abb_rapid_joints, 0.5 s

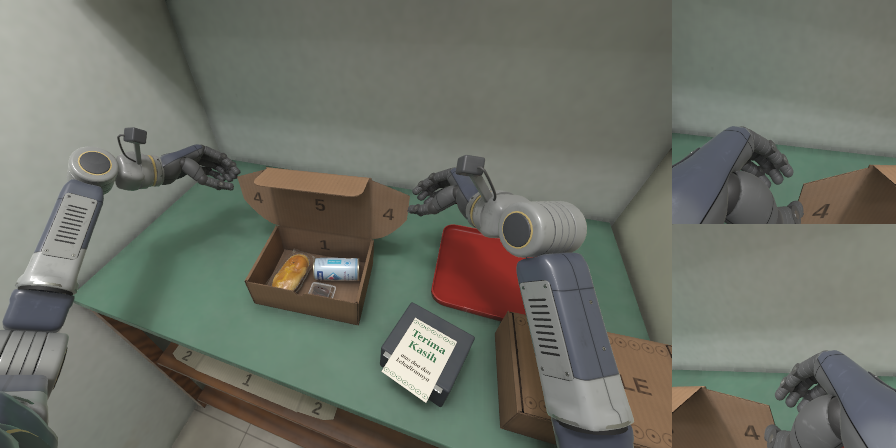R joints 6 49 -28 79 39 -59 43, 648 36 1028, 13 76 -64, 99 -4 14, 28, tips 16 25 124, 21 68 125, 4 68 125, -13 67 122, -27 70 109. L joints 69 63 -48 66 91 -64 8, 601 431 1026, 32 -69 -65, -94 -31 -14, 26, tips 15 -25 124, 21 -67 125, 4 -66 125, -13 -67 122, -27 -71 109. Torso joints 547. Base. Camera 180 -17 1411, 65 31 -69, 38 -92 -6
T_ROB_R: MoveAbsJ [6.1,49.3,-27.6,79.2,38.5,-59.0,43.4], vmax, fine, tool0;
T_ROB_R: g_MoveTo 27.7;
T_ROB_R: Set_thumb [15.5,25.3,123.9];
T_ROB_R: Set_index [20.9,67.8,125.2];
T_ROB_R: Set_middle [3.7,68.2,125.0];
T_ROB_R: Set_ring [-12.7,67.4,121.6];
T_ROB_R: Set_little [-27.2,70.2,109.4];
T_ROB_L: MoveAbsJ [68.6,62.5,-48.4,65.9,91.3,-64.0,7.7], vmax, fine, tool0;
T_ROB_L: g_MoveTo 26.4;
T_ROB_L: Set_thumb [15.4,-25.1,124.0];
T_ROB_L: Set_index [20.8,-66.6,125.5];
T_ROB_L: Set_middle [4.3,-66.4,125.2];
T_ROB_L: Set_ring [-12.6,-67.2,121.5];
T_ROB_L: Set_little [-27.1,-70.7,109.5];
Set_torso [546.5];
Set_base [0.0,0.0,0.0];

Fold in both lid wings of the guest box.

T_ROB_R: MoveAbsJ [3.0,48.2,-28.5,78.2,35.2,-56.3,45.9], vmax, fine, tool0;
T_ROB_R: g_MoveTo 14.2;
T_ROB_R: Set_thumb [15.1,30.8,123.9];
T_ROB_R: Set_index [20.9,58.4,125.3];
T_ROB_R: Set_middle [3.7,59.8,125.0];
T_ROB_R: Set_ring [-12.7,57.4,121.6];
T_ROB_R: Set_little [-27.1,60.3,109.4];
T_ROB_L: MoveAbsJ [69.8,59.3,-51.4,71.8,88.9,-61.1,11.1], vmax, fine, tool0;
T_ROB_L: g_MoveTo 10.8;
T_ROB_L: Set_thumb [15.0,-31.3,124.1];
T_ROB_L: Set_index [20.7,-55.8,125.6];
T_ROB_L: Set_middle [4.3,-56.5,125.3];
T_ROB_L: Set_ring [-12.6,-57.2,121.6];
T_ROB_L: Set_little [-27.1,-60.0,109.5];
Set_torso [547.5];
Set_base [0.0,0.1,0.0];
